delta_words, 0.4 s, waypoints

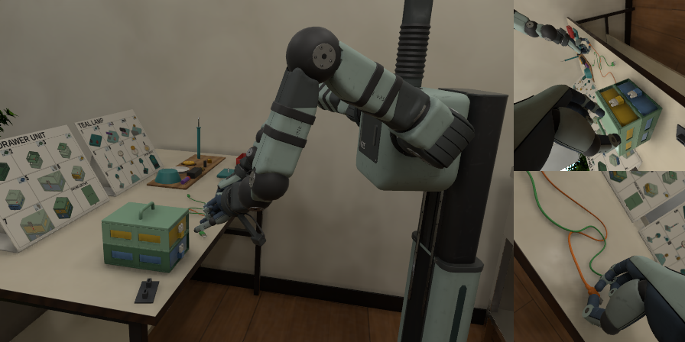R -88 509 1344, 0 100 0, -100 0 3, 2, tips 15 28 90, 16 47 91, 5 37 54, -8 35 48. L -110 371 845, -78 61 9, -13 -1 -99, 19, tips 12 -17 105, 12 -62 105, 5 -36 62, -9 -34 56. Base. Camera 1323, 1 27 96, 100 -4 0

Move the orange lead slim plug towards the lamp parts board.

R left 10 away 34 close 2t501506497i501495497m500500500r500500500 L right 1 away 1 tipaway 0 open 1t500500500i500499499m500500500r500500500 B500500500
